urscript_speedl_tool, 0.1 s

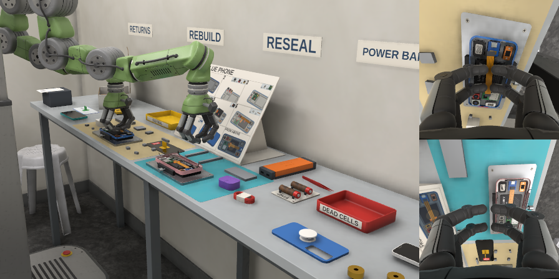R -34 398 1321, 0 100 0, -82 0 -57, 5, tips 18 -11 131, 18 11 131, -18 11 130, -18 -11 131. L -340 455 1657, 0 100 0, -74 0 -67, 4, tips 19 10 130, 18 -9 130, -18 -11 130, -18 9 130. Base. Camera 485, 0 28 96, 100 0 0

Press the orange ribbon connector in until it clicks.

speedl(in_tool([0.000, 0.000, 0.000, 0.00, 0.00, 0.00]), a=5) # right
rq_move(245) # right
set_thumb([0.000, 0.000, 0.000]) # right
set_index([0.000, 0.000, 0.000]) # right
set_middle([0.000, 0.000, 0.000]) # right
set_ring([0.000, 0.000, 0.000]) # right
speedl(in_tool([0.002, -0.001, -0.015, 0.00, 0.00, 0.29]), a=5) # left
rq_move(255) # left
set_thumb([0.000, 0.000, 0.000]) # left
set_index([0.000, 0.000, 0.000]) # left
set_middle([0.000, 0.000, 0.000]) # left
set_ring([0.000, 0.000, 0.000]) # left
set_base([0.000, 0.000, 0.00])
